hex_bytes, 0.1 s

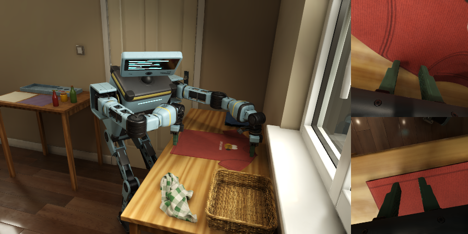R 22 700 1369, -1 100 -1, 21 1 98, 32. L 453 703 1262, 1 100 0, 24 0 97, 34. Base. Camera 1508, 1 37 93, 100 -3 0

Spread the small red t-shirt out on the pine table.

7F97F5831800800800B5D7F77FC82F800800800B0F800800800
